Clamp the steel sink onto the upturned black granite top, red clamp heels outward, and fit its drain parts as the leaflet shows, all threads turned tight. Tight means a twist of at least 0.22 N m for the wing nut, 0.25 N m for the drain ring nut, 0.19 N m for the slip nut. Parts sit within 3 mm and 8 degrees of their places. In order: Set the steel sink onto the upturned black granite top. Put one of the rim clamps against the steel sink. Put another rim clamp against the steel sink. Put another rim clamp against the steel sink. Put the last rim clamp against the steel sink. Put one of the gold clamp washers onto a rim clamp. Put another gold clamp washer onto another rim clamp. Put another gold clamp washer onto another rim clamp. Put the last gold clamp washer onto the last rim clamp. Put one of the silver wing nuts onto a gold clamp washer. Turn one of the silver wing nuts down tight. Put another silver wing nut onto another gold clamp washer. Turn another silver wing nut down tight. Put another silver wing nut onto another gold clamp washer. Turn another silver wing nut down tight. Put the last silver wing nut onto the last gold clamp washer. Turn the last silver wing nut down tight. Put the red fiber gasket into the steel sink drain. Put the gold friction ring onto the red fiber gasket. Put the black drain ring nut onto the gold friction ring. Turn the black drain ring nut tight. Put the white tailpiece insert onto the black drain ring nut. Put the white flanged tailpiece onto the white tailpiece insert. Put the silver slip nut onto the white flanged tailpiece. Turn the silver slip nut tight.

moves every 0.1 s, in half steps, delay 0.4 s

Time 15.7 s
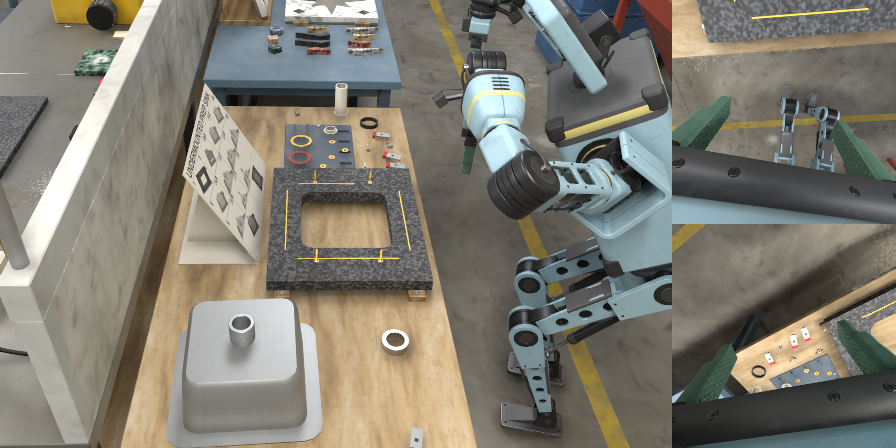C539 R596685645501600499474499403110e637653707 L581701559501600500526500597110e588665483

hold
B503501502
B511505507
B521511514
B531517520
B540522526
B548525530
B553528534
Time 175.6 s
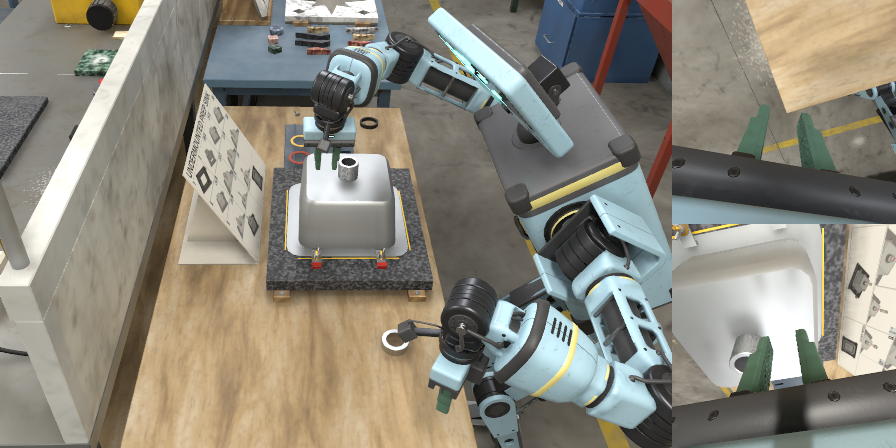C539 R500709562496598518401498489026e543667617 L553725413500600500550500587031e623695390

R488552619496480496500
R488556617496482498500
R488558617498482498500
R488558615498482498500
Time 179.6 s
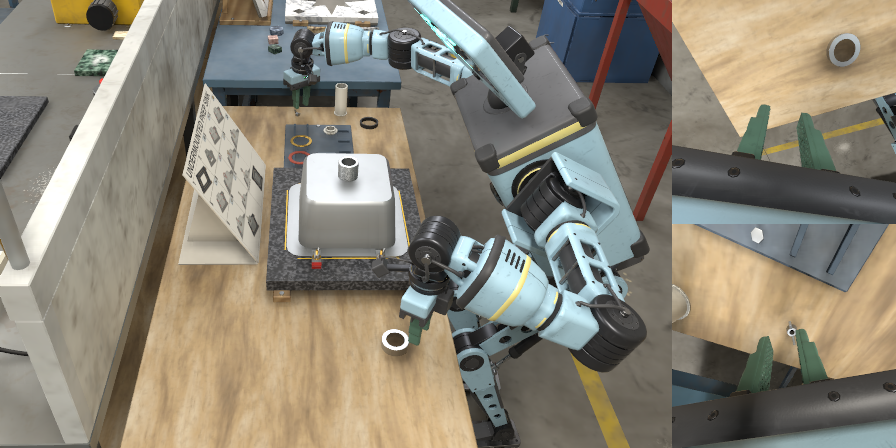C539 R479760718496600505420500440026e556698697 L544725448500600500550500587031e614695425

R500500500
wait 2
R502504500
R502506498
R502506500
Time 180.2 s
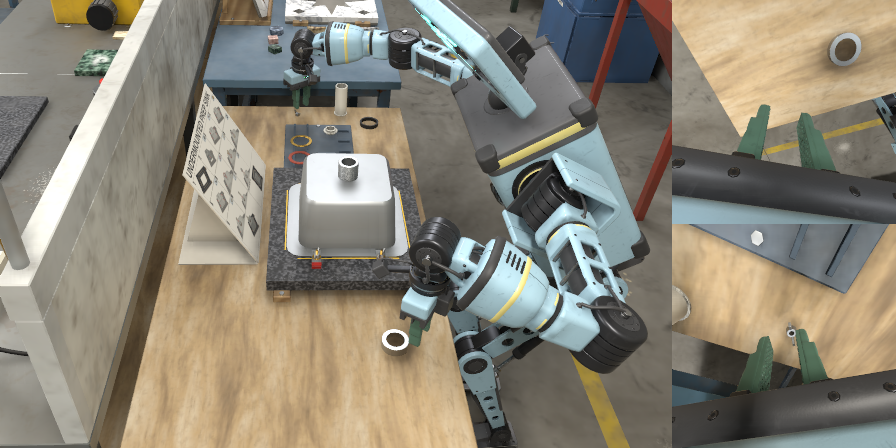C539 R479760718496600505420500440026e556698697 L544725448500600500550500587031e614695424

R500504500
hold
R500500500
hold
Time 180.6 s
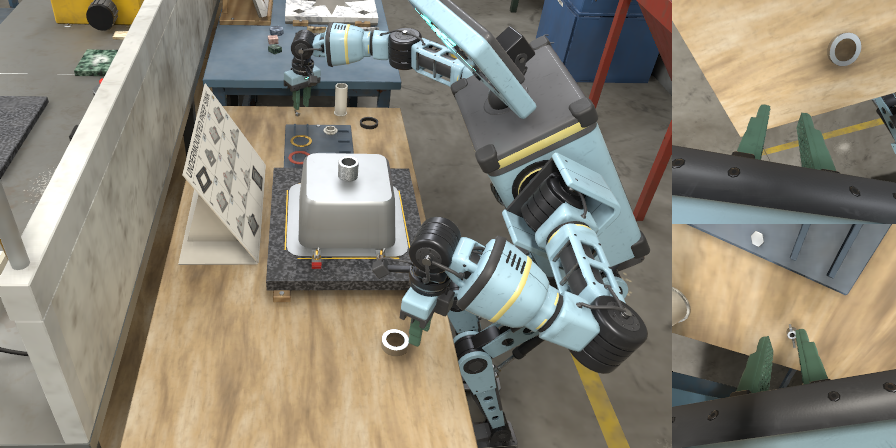C539 R479761718496600505420500440026e556698697 L544725448500600500550500587031e614695424

hold
R498502500
R496504500
R494504501500502500500
R492504501
R492506501500502500500
R494506501
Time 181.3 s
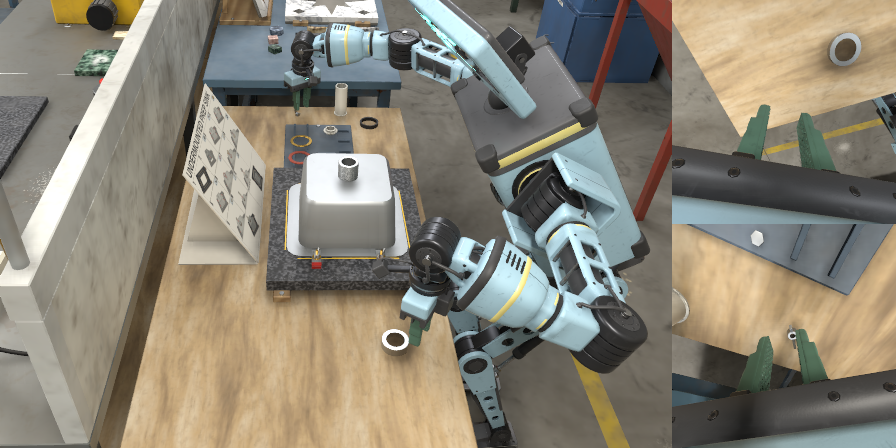C539 R479762718496600505420500440026e556699697 L544725448500600500550500587031e614695424

R494504503502502500500
R494504501
R496506500500502500500
R498510502
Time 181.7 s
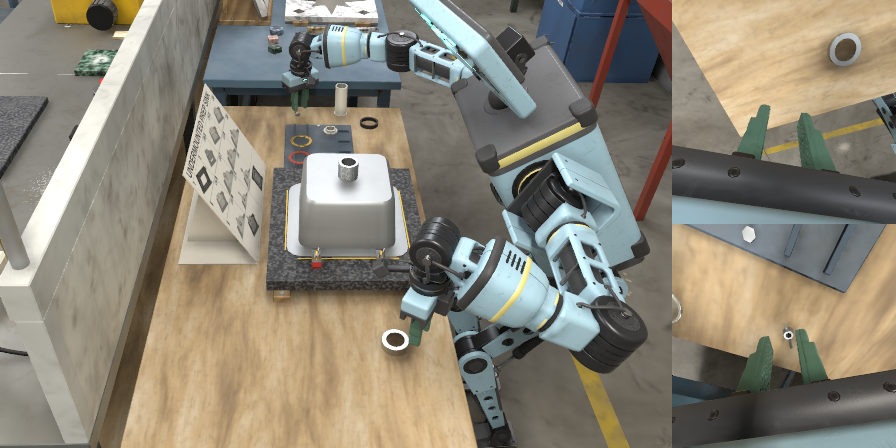C539 R478762718496600505420500441026e554699695 L544725448500600500550500587031e614695424

R498510500
R498510500
R500510500
R500510500
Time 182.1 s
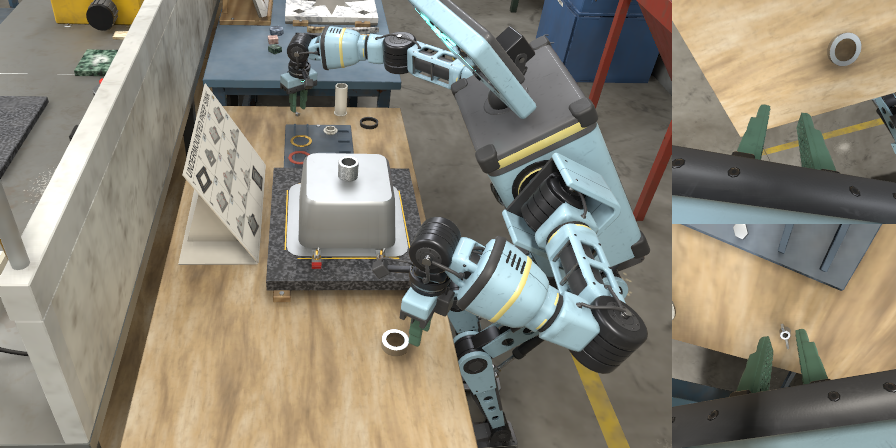C539 R476763718496600506419500442026e553700693 L544725448500600500550500587031e614695424

R500510500
R500510500
R500510500
R500510500
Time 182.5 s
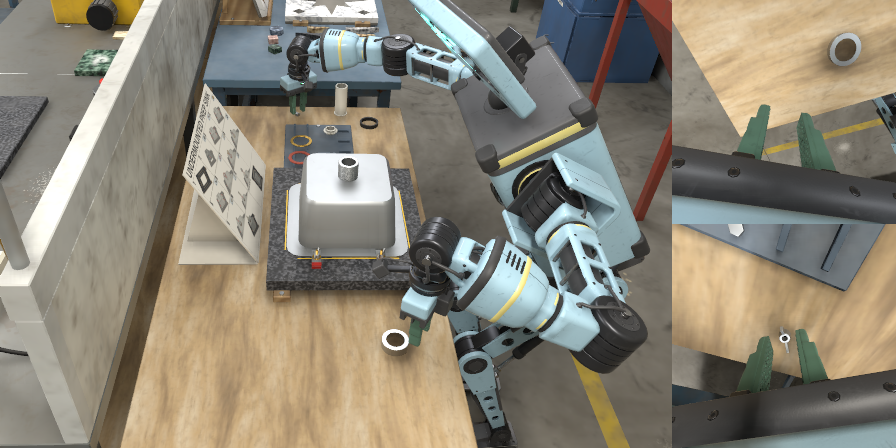C539 R476766718496600506419500442026e552701693 L544725448500600500550500587031e614695424

R500508500
R500508500
R500512500
R500500500
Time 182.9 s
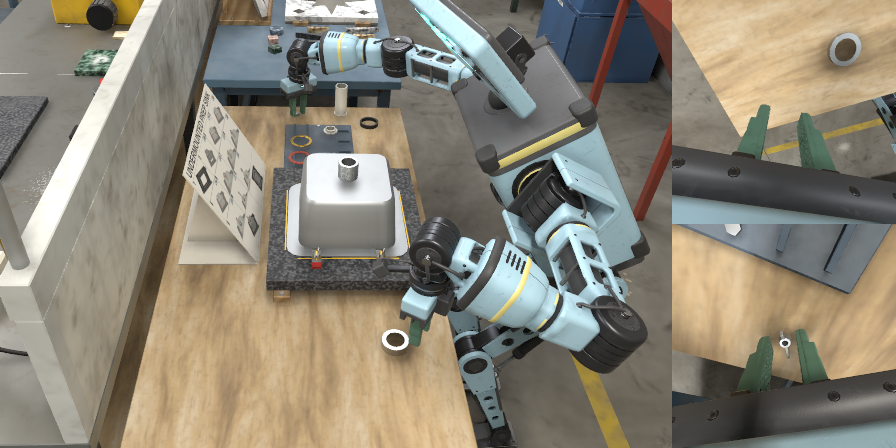C539 R476768718496600506419500442026e552702692 L544725448500600500550500587031e614695424

hold
hold
hold
hold
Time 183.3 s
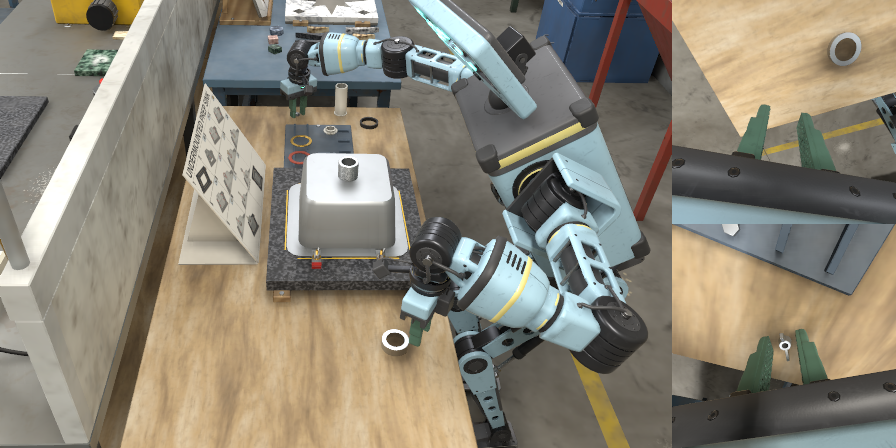C539 R476769718495600506418499442026e551703692 L545725447500600500550500587031e614695424

hold
hold
R500500500500500500474
hold
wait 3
